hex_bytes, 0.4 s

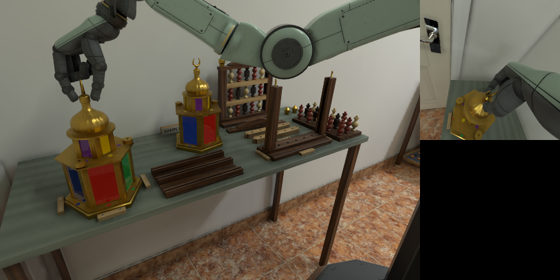R -281 149 552, -1 98 -19, -100 0 5, 13, tips 16 33 148, 25 76 151, 8 54 84, -13 50 75. Base. Camera 423, 0 43 90, 100 1 0

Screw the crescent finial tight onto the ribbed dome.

800800800800800800FFF7E68A67FE82D76B7EA800800800800800800800800800
